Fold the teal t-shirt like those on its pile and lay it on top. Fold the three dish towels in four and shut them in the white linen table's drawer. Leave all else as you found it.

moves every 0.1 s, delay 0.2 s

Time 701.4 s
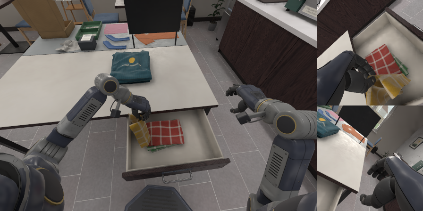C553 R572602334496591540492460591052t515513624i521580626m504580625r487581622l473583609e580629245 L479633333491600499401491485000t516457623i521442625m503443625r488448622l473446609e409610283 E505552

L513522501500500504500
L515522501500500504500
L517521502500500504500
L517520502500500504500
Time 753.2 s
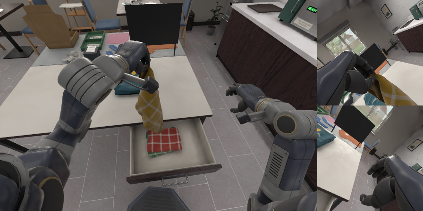C553 R572602334496591540492460591052t515513624i521580626m504580625r487581622l473583609e581630245 L488567342517582555475557422000t516456622i521443625m505445625r488449622l472447609e426603303 E505552

hold
L499499499
hold
hold
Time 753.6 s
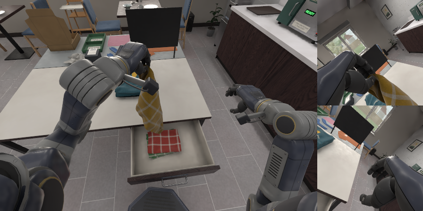C553 R572603334496591540492460591052t515513624i521580626m504580625r487581622l473583609e580629244 L488568342517582555475557422000t516456622i521443625m505445625r488449622l472447609e426602303 E505552

hold
hold
B500504501
B501512502
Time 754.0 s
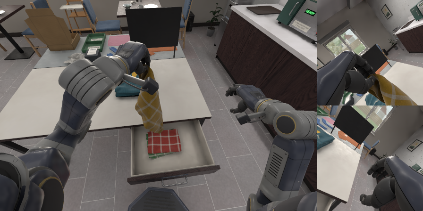C553 R572603334496591540492460591052t515513624i521580626m504580625r487581622l473583609e580629244 L488567342517582555475557422000t516456622i521443625m505445625r488449622l472447609e426602303 E505552

B502523503
B502534504
B502543506
B503551507
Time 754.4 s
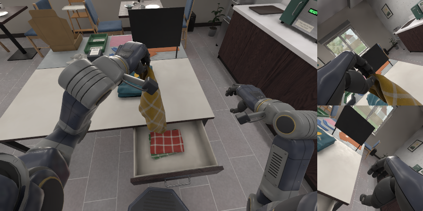C553 R571603334496591540492459591052t515513624i521580626m504580625r487581622l473583609e580629245 L488567342517582555475557422000t516456622i521443625m505445625r488449622l472447609e426602303 E505552

B504557508
B504561508
B504563509
B504562509
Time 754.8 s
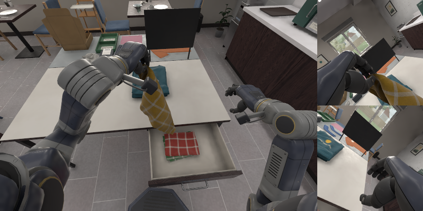C553 R572603334496591540492459591052t515513624i521580626m504580625r487581622l473583609e583629244 L488567342517582555475557422000t516456622i521443625m505445625r488449622l472447609e429602303 E505552

B504560509
B503556508
R501499498 B503550507
B502541506
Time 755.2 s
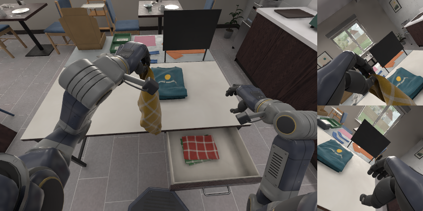C553 R572603334496591540492460591052t515513624i521580626m504580625r487581622l473583609e584629243 L488567342517582555475557422000t516456622i521443625m505445625r488449622l472447609e430602303 E505552

B502531504
B501521503
B501510501
B502505501
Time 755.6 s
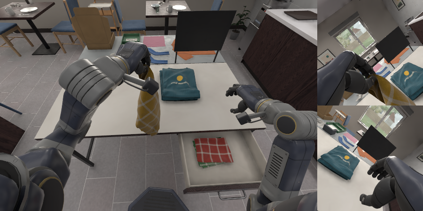C553 R573602334497591540492460591052t515513624i521580626m504580625r487581622l473583609e583629244 L489567342518582555476557422000t516456622i521443625m505445625r488449622l472447609e429602303 E505552

B507508502
B514517505
B520526507
B525534509
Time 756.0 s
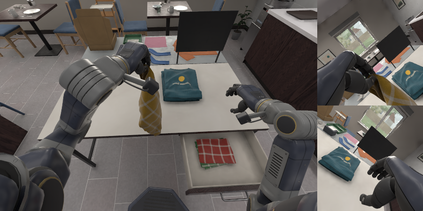C553 R572603334496591541493459591052t515513624i521580626m504580625r487581622l473583609e579629245 L488567342517582555475558422000t516456622i521443625m505445625r488449622l472447609e425602304 E505552

B530541511
B534546512
B537549513
B538551514
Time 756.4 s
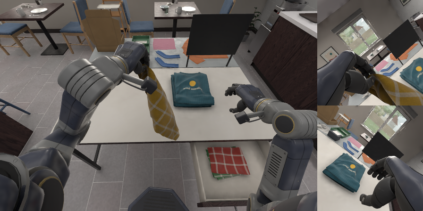C553 R572603334496591540492460591052t515513624i521580626m504580625r487581622l473583609e583629243 L488567342517582555476557422000t516456622i521443625m505445625r488449622l472447609e428602301 E505552

B539552514
B539552514
B539551514
B536549513
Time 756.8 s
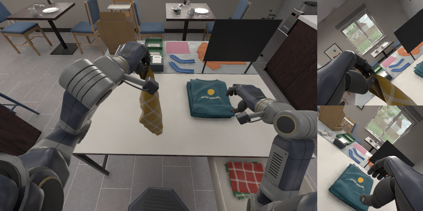C553 R572603334496591540492460591052t515513624i521580626m504580625r487581622l473583609e583629242 L488567342517582555475557422000t516456622i521443625m505445625r488449622l472447609e429602301 E505552

B533544512
B529539511
B525532509
B519525507
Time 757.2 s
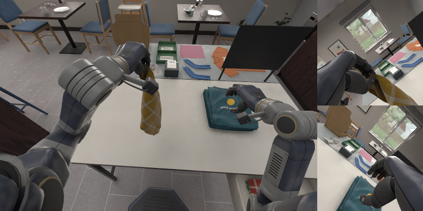C553 R572602333497592540492460591052t515513624i521580626m504580625r487581622l473583609e583629241 L488567342517582555476557422000t516456622i521443625m505445625r488449622l472447609e430602301 E505552

B513517505
B507509502
hold
hold
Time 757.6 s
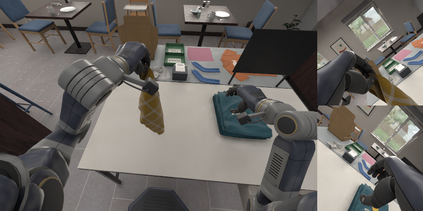C553 R573602333497592540492460591052t515513624i521580626m504580625r487581622l473583609e582629243 L489567341518582555476557422000t516456622i521443625m505445625r488449622l472447609e428602302 E505552

hold
hold
hold
hold
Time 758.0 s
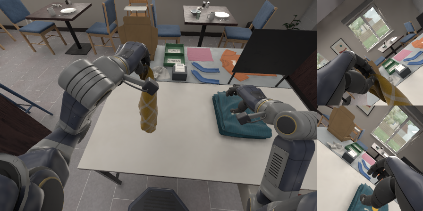C553 R572602334496591540492459591052t515513624i521580626m504580625r487581622l473583609e580629245 L488567342517582555475558422000t516456622i521443625m505445625r488449622l472447609e426602304 E505552

hold
hold
hold
hold
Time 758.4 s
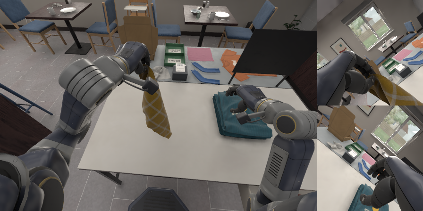C553 R572603334496591540492460591052t515513624i521580626m504580625r487581622l473583609e581629244 L488567342517582555475557422000t516456622i521443625m505445625r488449622l472447609e426602303 E505552

hold
hold
hold
hold
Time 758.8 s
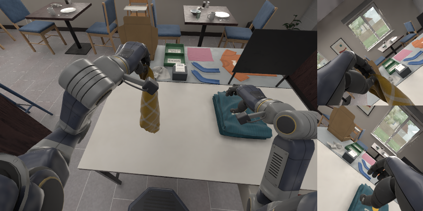C553 R572603334496591540492460591052t515513624i521580626m504580625r487581622l473583609e580629245 L488567342517582555475557422000t516456622i521443625m505445625r488449622l472447609e426602303 E505552

hold
hold
hold
hold
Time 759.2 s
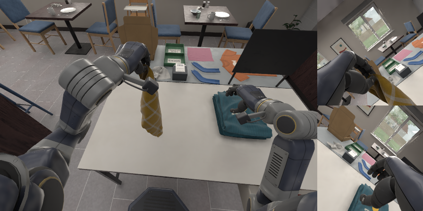C553 R572603334496591540492460591052t515513624i521580626m504580625r487581622l473583609e580629245 L488567342517582555475557422000t516456622i521443625m505445625r488449622l472447609e426602303 E505552

hold
hold
hold
hold
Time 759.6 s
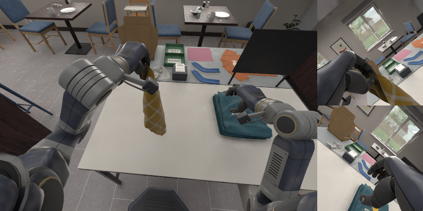C553 R572603334496591540492460591052t515513624i521580626m504580625r487581622l473583609e580629244 L488567342517582555475557422000t516456622i521443625m505445625r488449622l472447609e426602303 E505552

hold
hold
hold
hold
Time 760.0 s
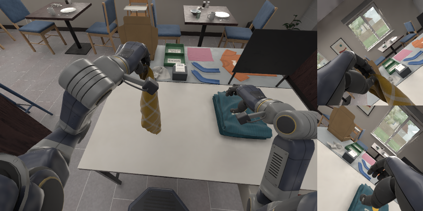C553 R572603334496591540492460591052t515513624i521580626m504580625r487581622l473583609e580629245 L488567342517582555475557422000t516456622i521443625m505445625r488449622l472447609e426602303 E505552

hold
hold
hold
hold
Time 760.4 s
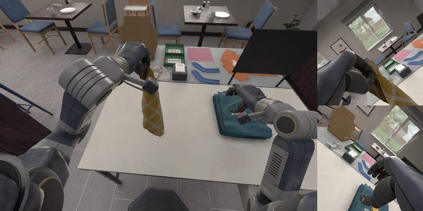C553 R572603334496591540492460591052t515513624i521580626m504580625r487581622l473583609e580629245 L488567342517582555475557422000t516456622i521443625m505445625r488449622l472447609e426602303 E505552

hold
hold
hold
hold
